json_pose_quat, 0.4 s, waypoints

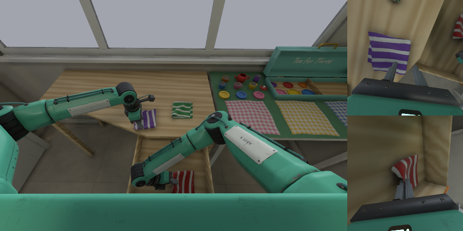R 290 -5 650, 1 -70 -72, 0 -72 70, 3. L 547 170 800, 1 -11 -99, -99 -13 0, 44. Base. Head 0 52. Camera 130 2 1395, 61 0 -79, 0 -100 0
{"right": {"position": [0.290, -0.005, 0.650], "rotation": [0.375, 0.927, 0.002, 0.007], "gripper": 0.003}, "left": {"position": [0.547, 0.170, 0.800], "rotation": [0.036, 0.751, -0.658, 0.039], "gripper": 0.044}, "base": [0.000, 0.000, 0.000], "head": [-0.002, 0.907]}

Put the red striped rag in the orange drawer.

{"right": {"position": [0.291, -0.003, 0.649], "rotation": [0.376, 0.927, 0.002, 0.007], "gripper": 0.000}, "left": {"position": [0.547, 0.169, 0.801]}, "head": [-0.005, 0.907]}
